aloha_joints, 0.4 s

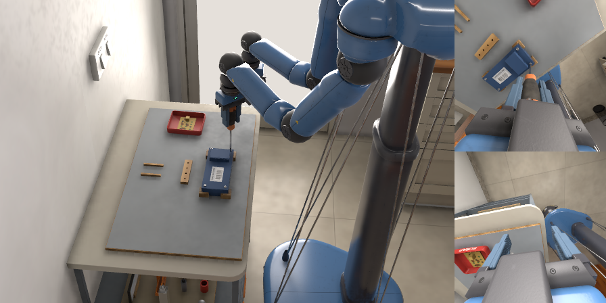R joints 46 -4 100 0 -96 49, 311 -453 102, 0 0 -100, -100 8 0, 86. L joints -53 24 79 0 -103 -3, 380 -180 189, 0 0 -100, -83 -56 0, 33. Torso joints 829. Base. Camera 377 1392 1468, 1 -74 -67, -100 -1 0
[-0.921, 0.416, 1.384, 0.001, -1.804, -0.053, 0.35, 0.798, -0.068, 1.743, 0.000, -1.677, 0.856, 0.92, 0.829, 0.000, 0.000, 0.000]

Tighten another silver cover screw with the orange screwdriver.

[-0.916, 0.415, 1.377, 0.005, -1.790, -1.002, 0.00, 0.798, -0.066, 1.741, 0.000, -1.677, 0.856, 0.92, 0.829, 0.000, 0.000, 0.000]
